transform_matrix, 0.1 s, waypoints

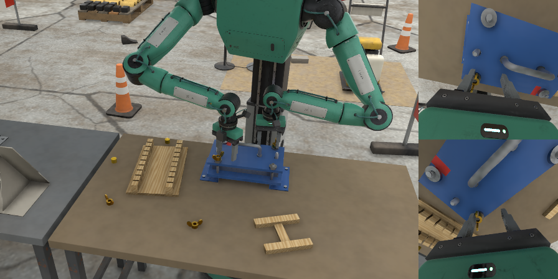R 396 7 985, 1 0 -100, 27 96 0, 60. L 250 123 980, 0 0 -100, 34 -94 0, 61. Base. Camera 1625 507 1879, -77 -36 -53, -43 90 1
right matrix: -0.962 0.274 0.012 0.396 0.275 0.962 0.001 0.007 -0.012 0.004 -1.000 0.985; gripper: 0.060
left matrix: 0.942 0.335 0.000 0.250 0.335 -0.942 -0.001 0.123 0.000 0.001 -1.000 0.980; gripper: 0.061
base: 0.000 0.000 0.000

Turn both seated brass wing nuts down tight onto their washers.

right matrix: -0.958 0.288 -0.011 0.397 0.287 0.958 0.006 0.027 0.012 0.002 -1.000 0.982; gripper: 0.059
left matrix: 0.943 0.334 0.010 0.248 0.334 -0.943 -0.006 0.100 0.007 0.009 -1.000 0.982; gripper: 0.060
